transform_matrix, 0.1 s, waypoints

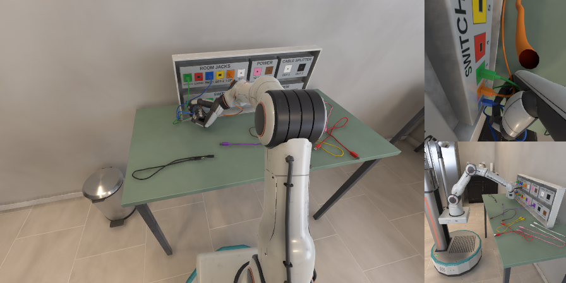R 756 200 97, 36 93 0, -1 0 -100, 0, tips 23 60 152, 27 73 153, 10 64 89, -14 60 80, -31 59 72. Base. Camera 22 150 582, 71 -7 -70, -10 -100 0
matrix: 0.934 -0.012 0.358 0.756 -0.358 0.000 0.934 0.200 -0.011 -1.000 -0.004 0.097; gripper: 0.000; thumb: 0.023 0.060 0.152; index: 0.027 0.073 0.153; middle: 0.010 0.064 0.089; ring: -0.014 0.060 0.080; little: -0.031 0.059 0.072
base: 0.000 0.000 0.000

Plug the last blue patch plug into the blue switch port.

matrix: 0.935 -0.003 0.354 0.762 -0.354 -0.002 0.935 0.199 -0.003 -1.000 -0.003 0.103; thumb: 0.030 0.087 0.134; index: 0.033 0.046 0.134; ring: -0.015 0.061 0.080; little: -0.030 0.059 0.073
base: 0.000 0.000 -0.001
